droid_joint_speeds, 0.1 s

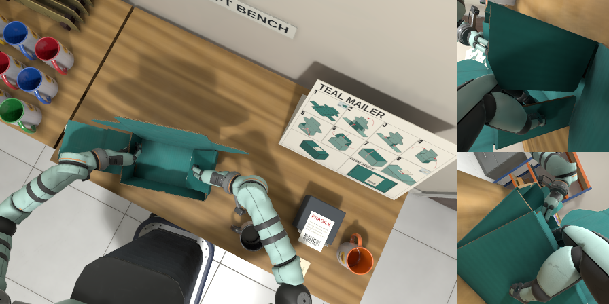R joints 46 47 -47 90 119 -56 -60, 499 -93 72, 23 31 -92, -10 95 30, 49, tips 13 11 104, 18 72 106, 4 71 105. L joints 25 40 -26 110 69 -62 -46, 503 152 64, 62 3 -79, -4 100 1, 0, tips 12 -34 104, 18 -44 105, 2 -43 105. Torso joints 249. Base. Camera 478 -181 1090, 10 4 -99, 31 -95 -1

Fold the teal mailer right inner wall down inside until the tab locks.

[0.10, 0.04, -0.11, 0.03, -0.14, -0.02, 0.18, 0.65, 0.009, 0.022, -0.010, 0.001, -0.019, -0.010, 0.000, -0.017, -0.010, 0.00, 0.00, 0.00, 0.00, 0.00, 0.00, 0.00, 1.00, 0.000, 0.000, 0.000, 0.000, 0.000, 0.000, 0.000, 0.000, 0.000, 0.000, 0.000, 0.000, 0.00]
